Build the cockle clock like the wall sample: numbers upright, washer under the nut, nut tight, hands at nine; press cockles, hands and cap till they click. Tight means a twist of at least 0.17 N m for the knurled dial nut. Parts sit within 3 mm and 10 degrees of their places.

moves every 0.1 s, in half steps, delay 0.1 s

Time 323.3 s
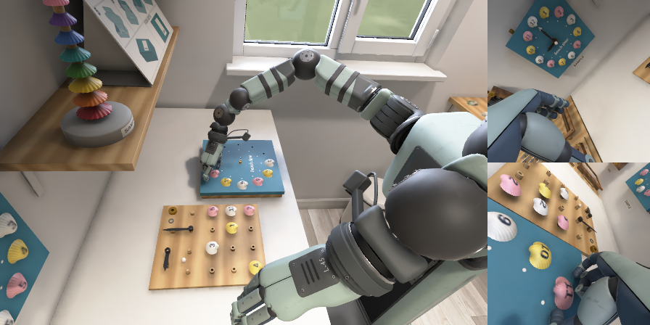C542 R486658411502600500456501410031t512510591i513571591m505536562r492534555e553575450 L517582282501600500598499520081t513510603i518411604m503411605r489410602e603534259

Rt501506500i501491499m500500497r500500497
Rt501507499i501493499
Rt500498500i500503501m500500502r500500502
Ri499505501
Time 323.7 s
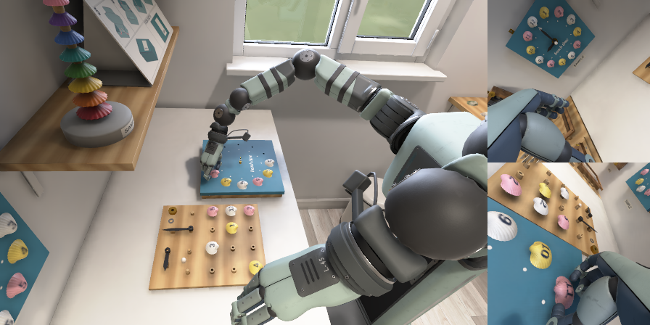C542 R486658411502600500456501410022t513515590i514563590m505536560r492534553e553575450 L517582282501600500598499520081t513510603i518411604m503411605r489410602e603534259

hold
Rt500497500
R502498499t500498500i500502501
R502494499t500498500
R502490499i500501500
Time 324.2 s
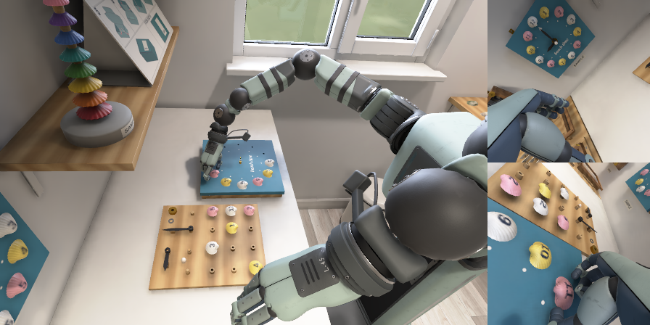C542 R486658411502600500456501410030t513510591i513569592m505537563r492534556e553574450 L517582282501600500598499520081t513510603i518411604m503411605r489410602e603534259

R504484499t500501500
R503482497t500501500
R501482491i500499500
R497484484
